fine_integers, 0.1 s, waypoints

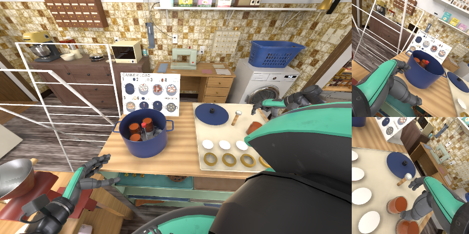R 232 -697 162, 1 -3 -100, 100 2 1, 72, tips 15 3 124, 24 90 126, 6 90 126, -10 40 66, -21 39 60. L 355 57 174, 13 -87 -47, -99 -14 -1, 90, tips 15 6 124, 21 -99 126, 4 -100 125, -12 -100 122, -28 -100 105. Base. Head -32 42. Camera 76 -44 600, 62 -39 -68, -52 -85 1
23188,-69675,16193,21789,22204,-266,7177,1460,346,12449,2381,9013,12568,638,9033,12557,-975,4012,6625,-2118,3904,5958,35499,5706,17396,16835,-14760,10192,9013,1517,585,12404,2103,-9903,12564,407,-9953,12525,-1240,-9999,12161,-2801,-9964,10481,0,0,0,-5501,7388

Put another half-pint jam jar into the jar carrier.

22819,-70339,14540,21881,22071,-336,7207,1465,319,12447,2379,9031,12567,635,9051,12559,-980,4014,6630,-2094,3899,5959,35565,5727,17403,16858,-14892,10176,9011,1535,590,12402,2097,-9922,12559,403,-9973,12524,-1245,-9981,12164,-2809,-9931,10444,-13,-51,1,-5445,7300
